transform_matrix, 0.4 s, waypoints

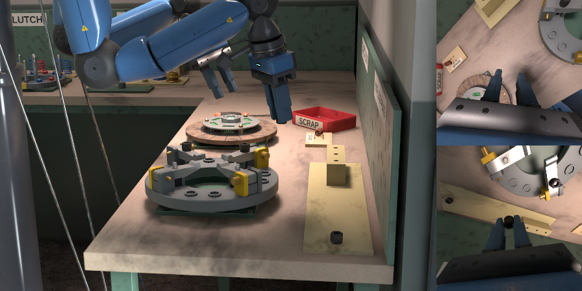R 475 -253 192, 21 6 -98, -29 96 0, 20. L 400 66 177, 38 -19 -91, -85 -45 -26, 30. Base. Camera 228 -1557 511, 9 96 -28, 99 -10 -2
right matrix: -0.934 -0.290 0.206 0.475 -0.283 0.957 0.065 -0.253 -0.216 0.002 -0.976 0.192; gripper: 0.020
left matrix: 0.358 -0.853 0.379 0.400 -0.874 -0.449 -0.185 0.066 0.328 -0.265 -0.907 0.177; gripper: 0.030
base: 0.000 0.000 0.000

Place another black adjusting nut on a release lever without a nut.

right matrix: -0.762 -0.626 0.167 0.396 -0.612 0.780 0.131 -0.267 -0.212 -0.002 -0.977 0.158; gripper: 0.000
left matrix: 0.358 -0.853 0.380 0.400 -0.874 -0.449 -0.186 0.066 0.329 -0.265 -0.906 0.177
